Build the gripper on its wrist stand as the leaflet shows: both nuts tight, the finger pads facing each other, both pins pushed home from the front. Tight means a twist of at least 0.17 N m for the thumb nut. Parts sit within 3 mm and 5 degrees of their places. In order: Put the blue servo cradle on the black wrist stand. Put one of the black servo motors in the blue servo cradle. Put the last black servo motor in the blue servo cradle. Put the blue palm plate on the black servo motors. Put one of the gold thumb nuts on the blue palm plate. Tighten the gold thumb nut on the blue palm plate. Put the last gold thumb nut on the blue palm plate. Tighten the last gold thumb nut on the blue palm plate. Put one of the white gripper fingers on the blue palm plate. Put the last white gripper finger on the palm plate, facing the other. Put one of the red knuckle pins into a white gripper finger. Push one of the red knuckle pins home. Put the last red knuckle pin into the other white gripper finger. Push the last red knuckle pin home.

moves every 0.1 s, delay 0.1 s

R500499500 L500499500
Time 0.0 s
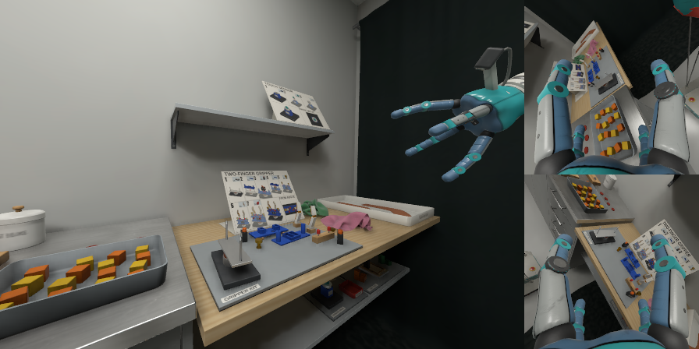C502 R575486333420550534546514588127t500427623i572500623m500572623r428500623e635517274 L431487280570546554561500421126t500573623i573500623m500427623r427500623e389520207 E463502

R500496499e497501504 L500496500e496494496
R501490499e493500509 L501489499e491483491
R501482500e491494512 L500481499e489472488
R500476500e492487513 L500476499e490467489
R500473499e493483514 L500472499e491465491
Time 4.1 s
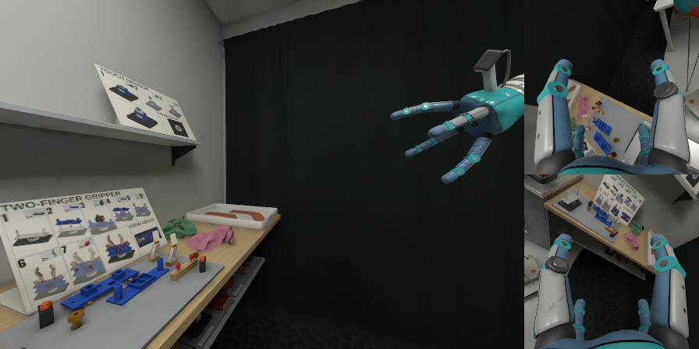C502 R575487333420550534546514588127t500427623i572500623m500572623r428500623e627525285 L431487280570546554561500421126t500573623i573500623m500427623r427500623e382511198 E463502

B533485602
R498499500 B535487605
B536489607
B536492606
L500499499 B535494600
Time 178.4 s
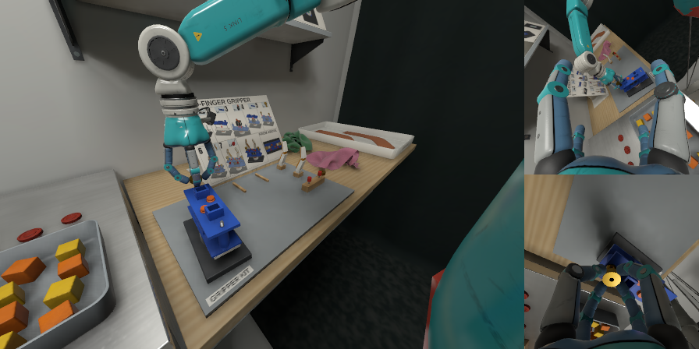C528 R465543333500600500545500411026t500480622i519500623m500519623r481500622e530459339 L427476275566546560567500426126t500573623i573500623m500427623r427500623e385500189 E458528

Rt500497501i504500500m500504500
hold
R501498499t500499500
R501493499r499500500
R503488501501498500500
R510485504501494499500
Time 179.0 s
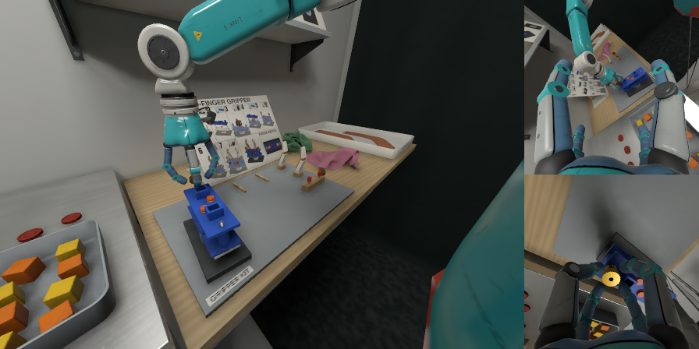C528 R465542333501600500545499411034t500476623i524500623m500524623r476500623e530459339 L427476275566546560567500426126t500573623i573500623m500427623r427500623e385500189 E458528

R518484508502490498500
R528486514504485497500
R537489518505480496500
R544494522506476495500
R547498524506473494500
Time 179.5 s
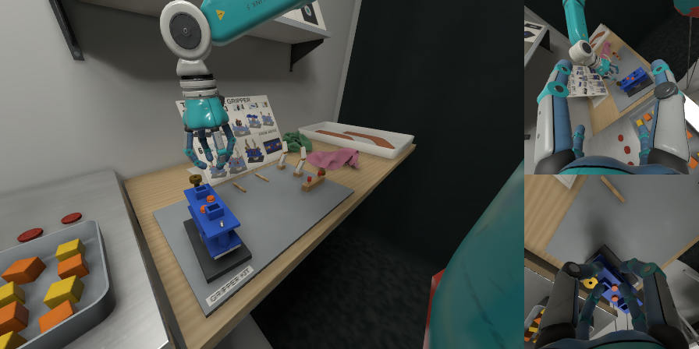C528 R477536339504600506565502424035t500476623i524500623m500524623r476500623e541453342 L427476275566546560567500426126t500573623i573500623m500427623r427500623e385500189 E458528

R548499524506472494500e538491502
R548499524507473494500e539491500
R548498524507473494500e542493498
R549499524506473494500e544494495
R549499524506473494500
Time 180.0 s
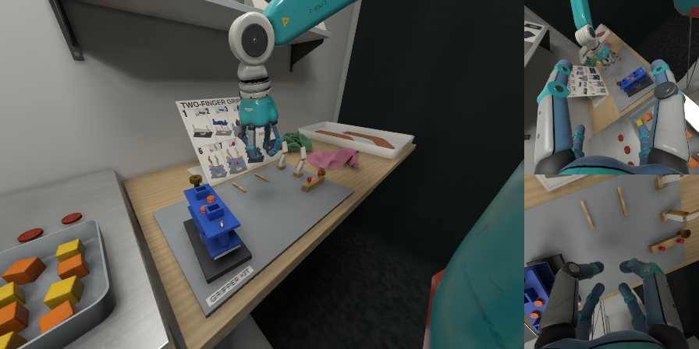C528 R504535353508597522594500466035t500476623i524500623m500524623r476500623e563449343 L427476275566546560567500426126t500573623i573500623m500427623r427500623e385500189 E458528

R549499524506473494500
R549499524506473494500
R548500523506474495500
R546504522506477495500
R542508521505481496500
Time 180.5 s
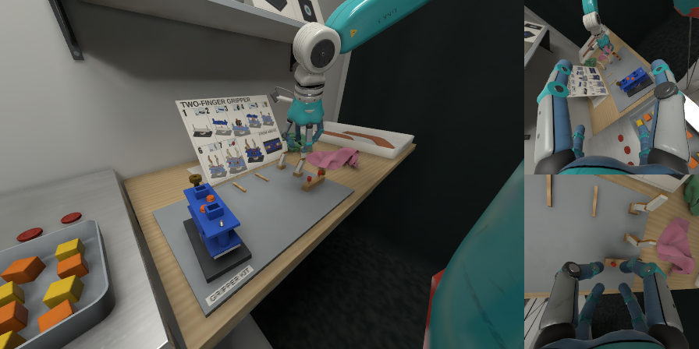C528 R530535366503593536598490516035t500476623i524500623m500524623r476500623e589448336 L427476275566546560567500426126t500573623i573500623m500427623r427500623e385500189 E458528

R538514519503487497500
R534518518502492498500
R528519515501496499500e506503497
R522518511
R514513507
